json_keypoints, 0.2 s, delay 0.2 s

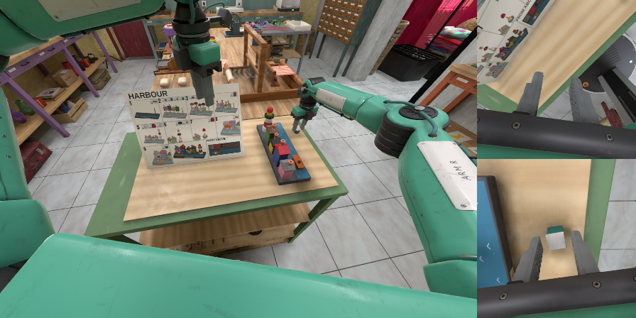R 808 -202 41, 1 1 -100, 47 -89 -1, 36. L 500 148 346, 1 0 -100, -67 -74 -1, 34. Base. Camera 133 11 555, 64 9 -76, 14 -99 0
{"right": {"points": [807.5, -203.2, 161.2, 795.1, -177.2, 41.4, 821.2, -226.9, 41.1]}, "left": {"points": [498.9, 148.5, 466.4, 482.5, 128.5, 346.2, 518.5, 168.1, 346.6]}, "base": [0.0, 0.0, 0.000]}

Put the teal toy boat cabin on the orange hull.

{"right": {"points": [807.1, -202.9, 145.3, 803.0, -192.8, 25.4, 812.4, -210.6, 25.3]}, "left": {"points": [499.0, 148.7, 466.3, 482.5, 128.8, 346.1, 518.6, 168.4, 346.6]}}
